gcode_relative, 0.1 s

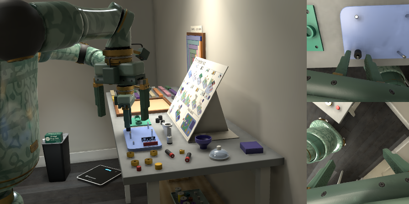R 445 -172 216, 0 0 -100, 89 -46 0, 110. L 407 323 47, 0 1 -100, -9 -100 -1, 33. Base. Camera 532 -935 414, -2 97 -22, 100 0 -5

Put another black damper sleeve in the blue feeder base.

T2 G91 G1 X4.9 Y6.2 Z12.5 A0.0 B0.0 C-0.3 S32.5
